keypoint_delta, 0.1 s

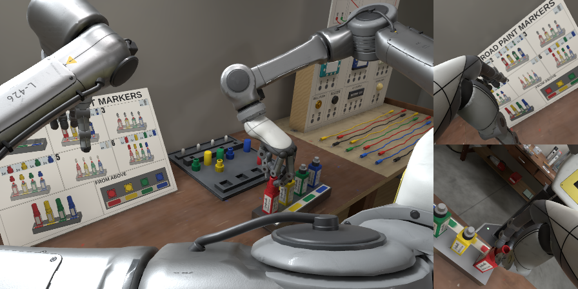R 145 398 645, 0 100 1, 76 1 -65, 8, tips 16 38 134, 26 60 135, 7 64 135, -11 47 60. L -251 256 557, 0 100 0, 61 0 -79, 104, tips 9 10 133, 25 -112 135, 7 -113 135, -11 -113 131. Base. Camera 530, 1 44 90, 100 -3 0

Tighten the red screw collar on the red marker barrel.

R501502503513500497483499496t501515495i498492497m499493496r500500500 L500500500500500500500500500 B500500500
